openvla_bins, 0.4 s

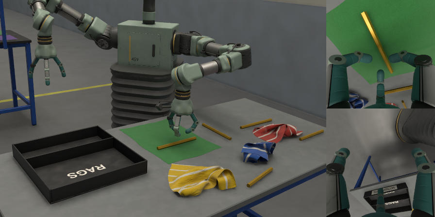R -508 -137 1684, -4 94 34, 97 11 -21, 142, tips 0 -82 147, 71 41 147, -71 41 147. L 68 99 1513, -4 94 34, -67 -28 69, 40, tips 0 28 132, 24 -14 132, -24 -14 133. Base. Camera 655, 4 -94 -34

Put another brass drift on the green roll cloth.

128 128 128 128 128 128 255 128 128 128 128 128 128 128 128 128 153 120 145 129 80 110 72 128 128 128 128 128 128 128 128 128 128 128 128
